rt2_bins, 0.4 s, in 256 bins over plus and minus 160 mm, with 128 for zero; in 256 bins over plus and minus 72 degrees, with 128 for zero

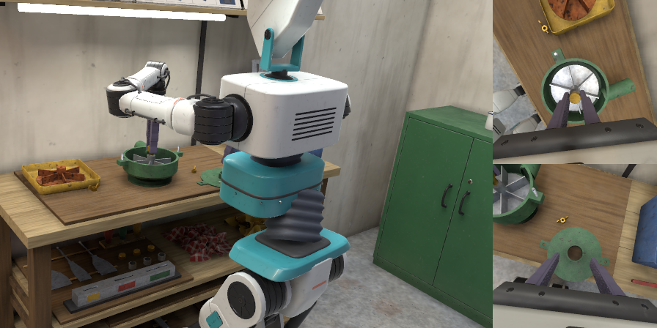R 383 -195 96, 34 2 -94, 5 -100 0, 77. L 540 40 123, 0 0 -100, 94 -33 0, 26. Base. Camera -802 1047 708, 63 -70 -34, -71 -70 12

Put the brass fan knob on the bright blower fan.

0 128 128 128 128 128 128 101 127 128 128 128 127 37 255 128 128 128
